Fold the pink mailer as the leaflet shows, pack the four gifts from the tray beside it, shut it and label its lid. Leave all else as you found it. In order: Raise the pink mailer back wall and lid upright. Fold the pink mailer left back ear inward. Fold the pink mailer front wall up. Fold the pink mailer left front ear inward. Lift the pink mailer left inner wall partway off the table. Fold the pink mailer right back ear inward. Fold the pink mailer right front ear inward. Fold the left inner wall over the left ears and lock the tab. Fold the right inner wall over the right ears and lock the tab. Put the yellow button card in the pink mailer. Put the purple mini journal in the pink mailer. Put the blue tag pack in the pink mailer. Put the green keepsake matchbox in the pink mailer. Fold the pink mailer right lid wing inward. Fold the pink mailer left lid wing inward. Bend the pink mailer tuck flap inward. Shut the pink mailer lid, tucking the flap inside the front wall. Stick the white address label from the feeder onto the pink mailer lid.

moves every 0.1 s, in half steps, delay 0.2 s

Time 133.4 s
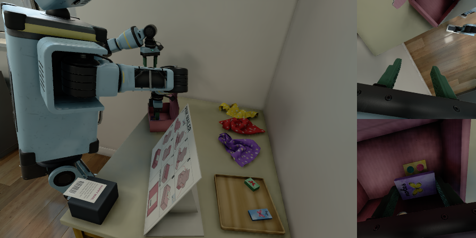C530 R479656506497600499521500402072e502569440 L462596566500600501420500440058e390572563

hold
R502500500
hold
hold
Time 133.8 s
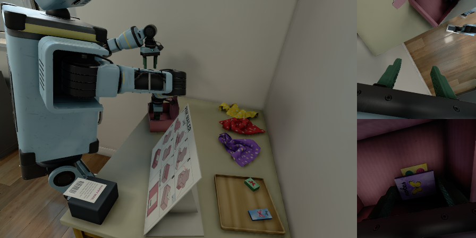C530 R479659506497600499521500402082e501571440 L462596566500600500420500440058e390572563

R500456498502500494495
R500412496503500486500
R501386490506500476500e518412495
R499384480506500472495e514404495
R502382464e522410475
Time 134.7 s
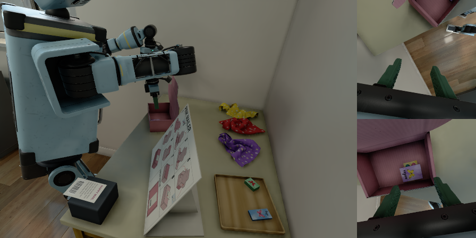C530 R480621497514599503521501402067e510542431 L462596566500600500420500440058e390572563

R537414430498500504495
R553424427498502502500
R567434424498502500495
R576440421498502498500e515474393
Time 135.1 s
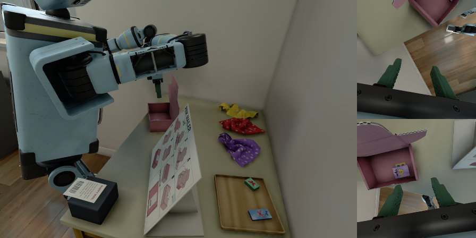C530 R486600483511599503521501402057e517532412 L462596566500600500420500440058e390572563

R580446421500502498500e509480392
R580452417500502496500e504490390
R578462413e499502392
R576468409500502498500e491508391
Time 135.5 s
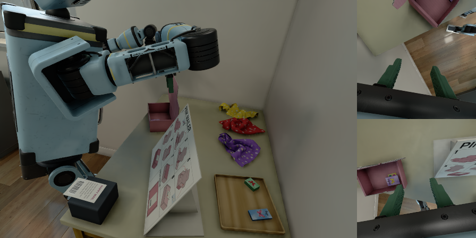C530 R502588466513599503519501402052e519528388 L462596566500600500420500440058e390572563

R573484403e487522395
R571490399498502498500e479522394
R569498397
R567500396500502500500
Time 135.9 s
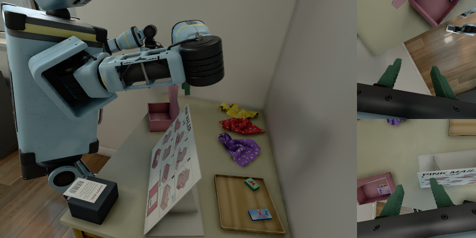C530 R519582445514599503518501402052e516532364 L462596566500600500420500440058e390572563

R567500394500504500500
R567502394
R567502394
R568502392
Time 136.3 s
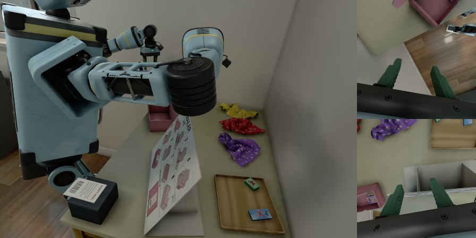C530 R533582422514599503517501401052e508540344 L462596566500600500420500440058e390572563

R567504396498502500500
R567510400
R564520408500502498500
R560534420500502498500
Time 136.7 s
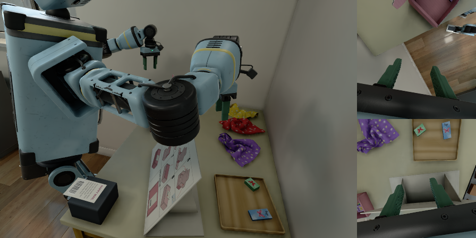C530 R548583399513599502516500401052e500546333 L462596566500600500420500440058e390572563

R559548428
R556564440
R554576450500502498500
R551592459
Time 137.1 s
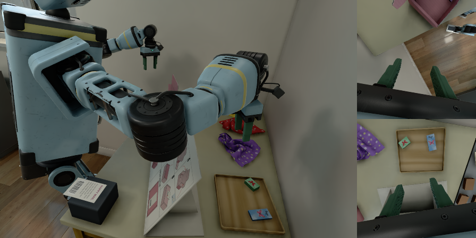C530 R561592381513599502515500401052e497549329 L462596566500600500420500440058e390572563

R546602469
R546612477500502498500
R545614481e532502532
R545616481e533502540
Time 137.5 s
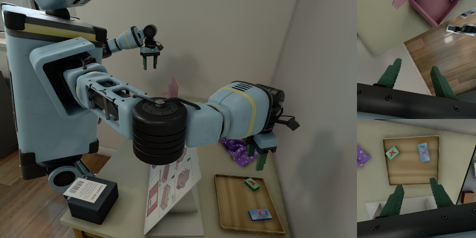C530 R571612372514599502514500401052e499551331 L462596566500600500420500440058e390572563

R545614481e541512551
R544618479500502498500e544526561
R541610481e542536567
R527568492
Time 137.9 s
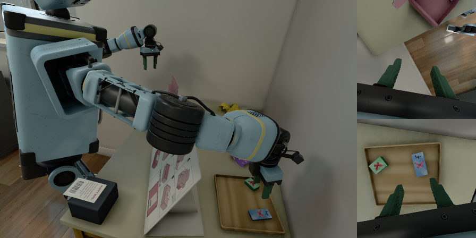C530 R581637367514599502513500401052e508554342 L462597566499600500420500440058e391572563

R510524501500500498500
hold
hold
hold
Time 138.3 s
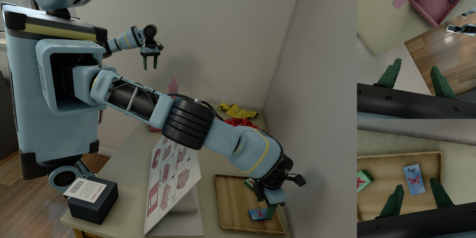C530 R586649365516599502513500401052e512558348 L462596566500600500420500440058e390572563

hold
R496530504500496500500
R493556508500492500500
R496556506
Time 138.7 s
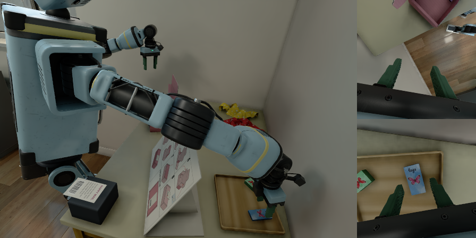C530 R586650365516599502513500401052e512559349 L462596566500600500420500440058e390572563

R500540504
R500522500
hold
hold
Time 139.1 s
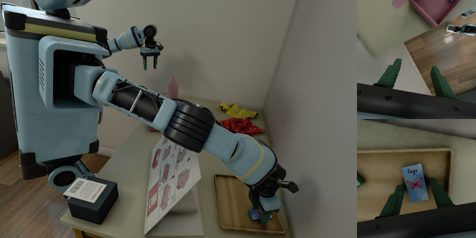C530 R585661366515599502516500401052e513564353 L462596566500600500420500440058e390572563

R500500500500500500495
hold
R500500500500500500495
hold
